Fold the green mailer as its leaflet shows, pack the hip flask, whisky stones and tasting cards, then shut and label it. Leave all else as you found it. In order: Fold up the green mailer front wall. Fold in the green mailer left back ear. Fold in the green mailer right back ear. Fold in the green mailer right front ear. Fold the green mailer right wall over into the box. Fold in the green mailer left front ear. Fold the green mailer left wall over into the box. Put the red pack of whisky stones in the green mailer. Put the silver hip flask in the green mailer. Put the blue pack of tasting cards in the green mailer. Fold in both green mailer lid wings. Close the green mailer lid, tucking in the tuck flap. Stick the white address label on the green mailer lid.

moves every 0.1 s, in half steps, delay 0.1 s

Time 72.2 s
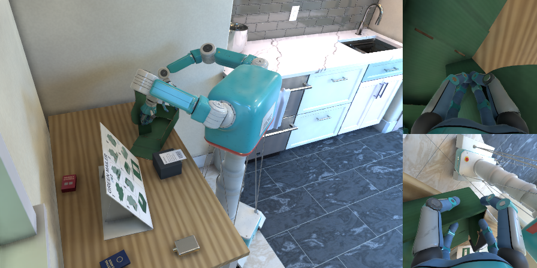C539 R481756627532587463537453420051t500468623i533500623m500533623r458500624e529683666 L443752582468595497459483411003t500508624i502500620m500492625r494500626e456660525

R496504501t500506498i491500498m500491497r509500498
R496504501504500499500t500514495i481500493m500481493r519500494
R496506501504500501500t500515494i478500491m500478491r523500492
R496506499506500505500t500495502i505500502m500506502r506500500
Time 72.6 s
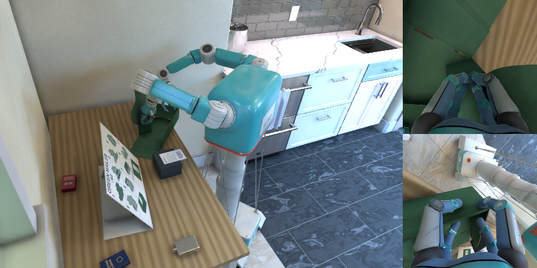C539 R480757627531589466538456419029t500477621i523500621m500519620r468500622e528683665 L443752582468595497459483411003t500508624i502500620m500492625r494500626e456660525

R493504496507500510500t500490503i509500503r501500502 Li495500498
R493508496512500521500t500488504i511500504m500516506 Lt500490495m500513493r514500492
R498512499515500529500t500493502i508500502m500508502r498500502
R498510501514502533500t500498500m500503500r498500501e517458522 Li494500498
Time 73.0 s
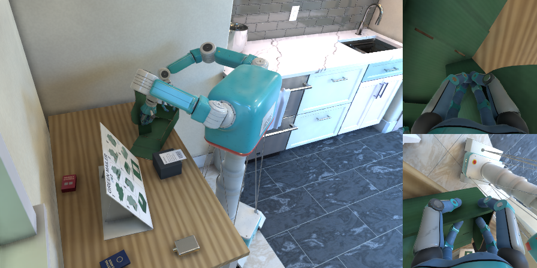C539 R478758626520594472544466417047t500468624i531500624m500529623r472500623e530679668 L443752582468595497459483411003t500508624i502500620m500492624r494500626e456660525

R498510501515502531500t500502500i499500500e511454509
R499512502517500524500t500503499i497500499e503464497
R499512504518498518500t500503499
R501510504513500509500 Li495500498m500512494r513500493
